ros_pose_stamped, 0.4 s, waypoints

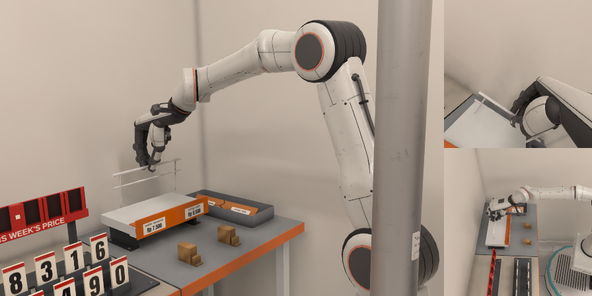R 770 116 202, 22 5 -97, 94 25 22, 2, tips 21 55 176, 33 78 178, 9 79 177, -14 60 80, -31 59 73. Camera -350 569 474, 83 -52 -19, -53 -84 -4
pose: {position: {x: 0.7702, y: 0.1160, z: 0.2024}, orientation: {x: 0.605, y: 0.788, z: 0.088, w: 0.070}}
gripper: {position: 0.0019}
thumb: {thumb_x: 0.0209, thumb_y: 0.0550, thumb_z: 0.1764}
index: {index_x: 0.0330, index_y: 0.0778, index_z: 0.1781}
middle: {middle_x: 0.0087, middle_y: 0.0786, middle_z: 0.1772}
ring: {ring_x: -0.0145, ring_y: 0.0601, ring_z: 0.0799}
little: {little_x: -0.0310, little_y: 0.0593, little_z: 0.0725}

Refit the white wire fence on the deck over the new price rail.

pose: {position: {x: 0.7003, y: 0.0967, z: 0.1965}, orientation: {x: 0.611, y: 0.788, z: 0.058, w: 0.049}}
gripper: {position: 0.0000}
thumb: {thumb_x: 0.0244, thumb_y: 0.0819, thumb_z: 0.1659}
index: {index_x: 0.0302, index_y: 0.0638, index_z: 0.1724}
middle: {middle_x: 0.0079, middle_y: 0.0676, middle_z: 0.1718}
ring: {ring_x: -0.0148, ring_y: 0.0605, ring_z: 0.0795}
little: {little_x: -0.0304, little_y: 0.0592, little_z: 0.0725}
